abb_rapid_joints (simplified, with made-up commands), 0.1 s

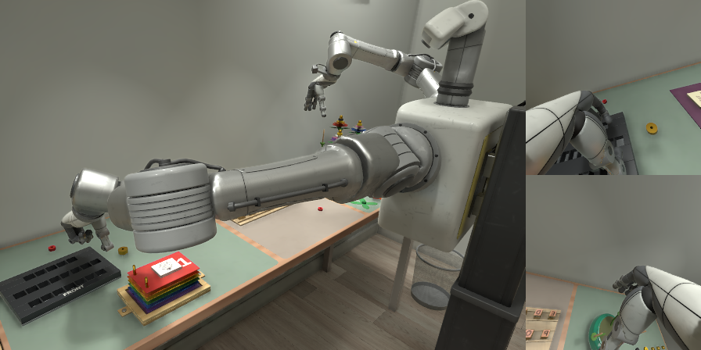R joints 86 77 -60 107 -109 94 -105, 602 -304 318, 1 0 -100, 87 -49 1, 104, tips 9 -10 133, 25 112 135, 7 113 135, -11 113 131. L joints 35 88 -55 101 65 -34 56, 634 541 74, 5 -22 -97, -97 -25 1, 29, tips 15 -19 122, 16 -82 123, 7 -47 80, -11 -43 71. Torso joints 677. Base. Camera -161 834 569, 62 -70 -36, -73 -68 5
T_ROB_R: MoveAbsJ [85.8,77.2,-59.9,106.9,-109.2,94.4,-105.0], v10, fine, tool0;
T_ROB_R: g_MoveTo 103.7;
T_ROB_R: Set_thumb [8.8,-10.0,133.1];
T_ROB_R: Set_index [24.9,112.2,134.9];
T_ROB_R: Set_middle [6.5,112.7,135.3];
T_ROB_R: Set_ring [-11.4,113.1,131.3];
T_ROB_L: MoveAbsJ [35.4,88.3,-54.6,101.2,65.3,-33.9,55.5], v10, fine, tool0;
T_ROB_L: g_MoveTo 28.9;
T_ROB_L: Set_thumb [14.5,-19.3,122.2];
T_ROB_L: Set_index [16.4,-82.2,123.2];
T_ROB_L: Set_middle [7.1,-46.5,79.9];
T_ROB_L: Set_ring [-10.6,-43.4,71.0];
Set_torso [677.1];
Set_base [0.0,0.0,0.0];

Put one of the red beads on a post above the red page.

T_ROB_R: MoveAbsJ [85.8,77.2,-59.9,106.9,-109.1,94.4,-105.0], v20, fine, tool0;
T_ROB_L: MoveAbsJ [40.1,80.9,-55.4,90.4,65.0,-37.4,54.1], v500, fine, tool0;
T_ROB_L: g_MoveTo 29.1;
T_ROB_L: Set_thumb [14.3,-19.3,122.1];
T_ROB_L: Set_index [16.4,-82.9,123.1];
T_ROB_L: Set_middle [7.2,-46.5,80.0];
T_ROB_L: Set_ring [-10.6,-43.0,71.2];
Set_base [0.0,-0.1,0.0];
